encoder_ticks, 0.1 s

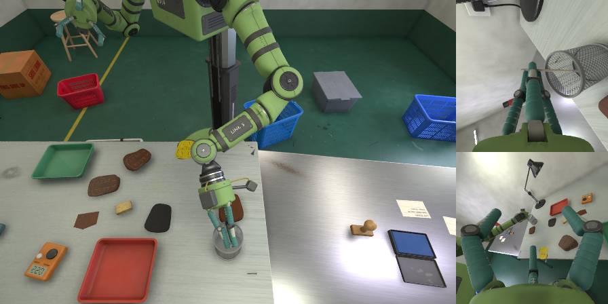R joints 9 36 -8 141 -103 49 -11, 407 -43 407, 45 89 -7, 89 -45 -11, 102. L joints 3 58 -20 91 -8 -72 35, 458 616 136, 37 80 -47, 28 -58 -77, 9. Torso joints 782. Camera 563 709 681, -43 -43 -80, -71 71 0
2148,2455,1955,3657,879,2604,1918,102,2082,2706,1825,3086,1962,1224,2449,9,782

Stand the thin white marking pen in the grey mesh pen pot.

2147,2455,1954,3657,879,2604,1917,102,2083,2672,1807,3051,1924,1243,2470,22,782
